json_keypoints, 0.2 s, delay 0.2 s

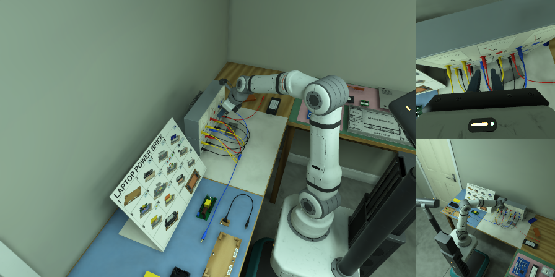R 533 -292 180, 50 -10 -86, -19 -98 0, 23. Base. Camera 225 673 965, 27 -68 -68, -94 -35 -1
{"arm": {"points": [472.5, -279.9, 283.4, 536.8, -271.2, 180.2, 528.5, -313.1, 180.4]}, "base": [0.0, 0.0, 0.000]}

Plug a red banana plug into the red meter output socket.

{"arm": {"points": [450.9, -374.0, 279.8, 513.3, -388.6, 176.1, 490.9, -424.9, 176.6]}, "base": [-0.1, 0.0, 0.000]}
